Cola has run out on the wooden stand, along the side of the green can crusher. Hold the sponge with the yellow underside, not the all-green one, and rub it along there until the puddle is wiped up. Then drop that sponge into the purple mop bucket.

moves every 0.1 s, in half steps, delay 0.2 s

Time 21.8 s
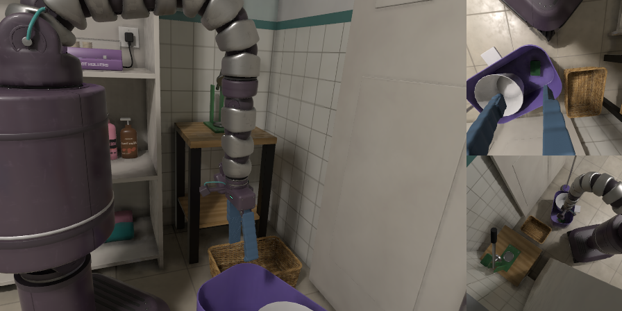C519 R513636447504600502457500590092e508497443

done
